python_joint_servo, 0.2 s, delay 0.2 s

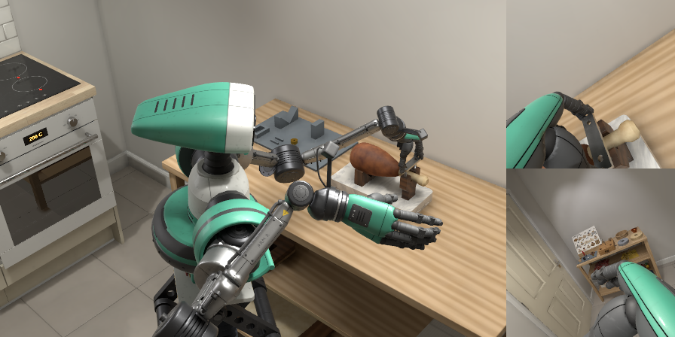R joints 89 123 -33 138 82 -66 119, 347 -400 534, 88 28 -38, 34 -94 8, 96, tips 15 -12 123, 21 106 124, 4 106 125, -13 107 122, -28 104 102. L joints 54 19 -22 81 4 -97 48, 640 262 167, 4 -3 -100, -80 -60 -2, 80, tips 15 -1 124, 24 -97 127, 6 -95 125, -10 -43 56, -22 -42 51. Torso joints 304. Base. Camera -97 -1328 1325, 13 82 -56, 98 -19 -6
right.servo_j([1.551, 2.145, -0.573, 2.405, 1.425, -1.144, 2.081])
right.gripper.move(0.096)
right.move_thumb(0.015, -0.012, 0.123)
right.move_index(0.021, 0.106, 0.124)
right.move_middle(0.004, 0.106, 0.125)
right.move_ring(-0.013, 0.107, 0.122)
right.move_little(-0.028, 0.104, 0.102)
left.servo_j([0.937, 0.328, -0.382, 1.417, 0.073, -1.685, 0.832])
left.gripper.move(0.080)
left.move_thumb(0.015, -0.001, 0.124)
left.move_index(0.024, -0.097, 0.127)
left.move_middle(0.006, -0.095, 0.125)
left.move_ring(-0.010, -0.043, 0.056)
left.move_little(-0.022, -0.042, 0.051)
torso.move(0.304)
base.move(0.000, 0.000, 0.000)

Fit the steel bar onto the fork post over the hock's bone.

right.servo_j([1.552, 2.146, -0.576, 2.404, 1.425, -1.142, 2.080])
left.servo_j([0.925, 0.331, -0.379, 1.415, 0.074, -1.663, 0.834])
left.gripper.move(0.065)
left.move_thumb(0.016, -0.016, 0.125)
left.move_index(0.023, -0.096, 0.127)
left.move_middle(0.006, -0.086, 0.125)
left.move_ring(-0.010, -0.042, 0.056)
left.move_little(-0.021, -0.042, 0.051)
